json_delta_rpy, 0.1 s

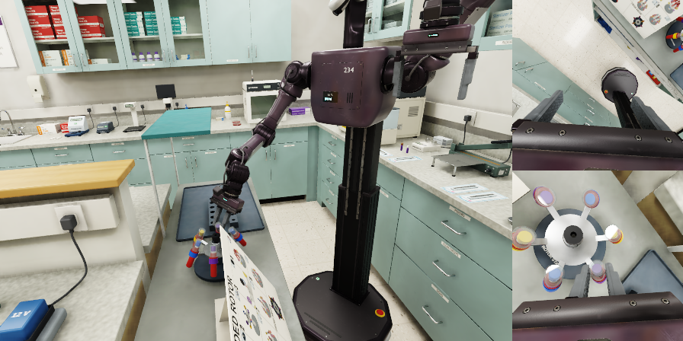R 575 -220 130, 38 -18 -91, 23 -93 28, 24. L 421 354 608, 0 0 -100, 0 -100 0, 110. Base. Camera 1098 518 684, -66 -66 -36, -70 72 -5

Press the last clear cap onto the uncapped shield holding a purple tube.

{"right": {"position": {"x": -0.9, "y": -1.1, "z": -2.1}, "grip": 0.14}}
